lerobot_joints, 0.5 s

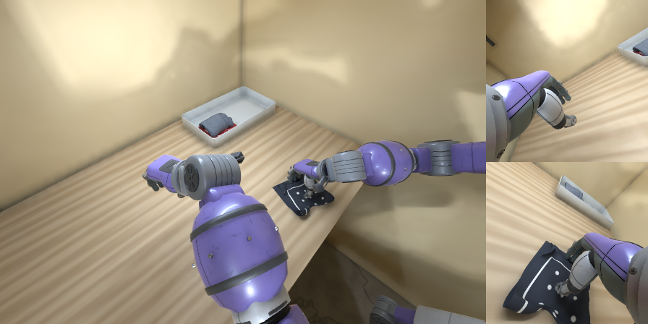R joints 60 28 -55 103 8 -91 74, 525 -124 16, 1 0 -100, 92 -39 1, 59, tips 15 10 124, 21 84 126, 4 85 126, -13 85 121. L joints 83 26 -43 73 24 -63 34, 727 194 175, 26 1 -97, -96 -5 -26, 35, tips 15 -22 124, 21 -72 125, 4 -72 125, -12 -72 121. Torso joints 439. Base. Camera 406 345 596, 42 -55 -72, -79 -62 2
{"right_j1.pos": 60.3, "right_j2.pos": 28.3, "right_j3.pos": -55.0, "right_j4.pos": 102.9, "right_j5.pos": 8.4, "right_j6.pos": -91.0, "right_j7.pos": 74.5, "right_grip.pos": 62, "right_thumb_x.pos": 15.4, "right_thumb_y.pos": 10.3, "right_thumb_z.pos": 124.2, "right_index_x.pos": 21.5, "right_index_y.pos": 84.0, "right_index_z.pos": 125.6, "right_middle_x.pos": 3.7, "right_middle_y.pos": 85.1, "right_middle_z.pos": 125.7, "right_ring_x.pos": -12.5, "right_ring_y.pos": 84.8, "right_ring_z.pos": 121.3, "left_j1.pos": 82.7, "left_j2.pos": 26.2, "left_j3.pos": -42.6, "left_j4.pos": 72.8, "left_j5.pos": 24.0, "left_j6.pos": -62.7, "left_j7.pos": 33.9, "left_grip.pos": 36, "left_thumb_x.pos": 15.1, "left_thumb_y.pos": -21.8, "left_thumb_z.pos": 124.0, "left_index_x.pos": 21.4, "left_index_y.pos": -71.6, "left_index_z.pos": 125.2, "left_middle_x.pos": 4.0, "left_middle_y.pos": -71.9, "left_middle_z.pos": 125.1, "left_ring_x.pos": -12.1, "left_ring_y.pos": -72.4, "left_ring_z.pos": 121.4, "t1.pos": 439.3, "forward.pos": 0.0, "left.pos": 0.0, "turn_left.pos": 0.0}

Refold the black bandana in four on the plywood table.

{"right_j1.pos": 57.9, "right_j2.pos": 28.2, "right_j3.pos": -57.7, "right_j4.pos": 109.3, "right_j5.pos": 7.7, "right_j6.pos": -91.6, "right_j7.pos": 72.5, "right_grip.pos": 62, "right_thumb_x.pos": 16.4, "right_thumb_y.pos": 8.3, "right_thumb_z.pos": 125.2, "right_index_x.pos": 21.5, "right_index_y.pos": 84.0, "right_index_z.pos": 125.6, "right_middle_x.pos": 3.7, "right_middle_y.pos": 83.1, "right_middle_z.pos": 125.7, "right_ring_x.pos": -12.6, "right_ring_y.pos": 85.4, "right_ring_z.pos": 121.3, "left_j1.pos": 82.8, "left_j2.pos": 26.2, "left_j3.pos": -42.6, "left_j4.pos": 72.8, "left_j5.pos": 24.0, "left_j6.pos": -62.7, "left_j7.pos": 33.9, "left_grip.pos": 37, "left_thumb_x.pos": 15.2, "left_thumb_y.pos": -21.6, "left_thumb_z.pos": 124.0, "left_index_x.pos": 21.4, "left_index_y.pos": -71.7, "left_index_z.pos": 125.2, "left_middle_x.pos": 4.0, "left_middle_y.pos": -72.3, "left_middle_z.pos": 125.1, "left_ring_x.pos": -12.1, "left_ring_y.pos": -72.4, "left_ring_z.pos": 121.3, "t1.pos": 439.1, "forward.pos": 0.0, "left.pos": 0.0, "turn_left.pos": 0.0}
